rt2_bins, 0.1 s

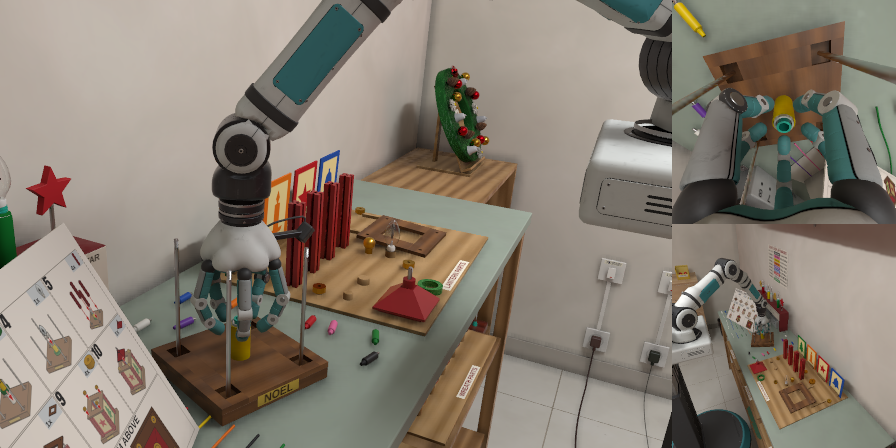R 572 302 86, 0 0 -100, -3 100 0, 47, tips 0 -32 147, 30 -10 146, 18 25 147, -18 25 147, -30 -10 147. Base. Camera 145 988 526, 37 -87 -34, -91 -41 6

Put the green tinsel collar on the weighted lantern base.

0 128 127 149 127 128 128 160 128 128 128 128 128 128 128 128 128 128 128 128 128 128 128 128 128 128
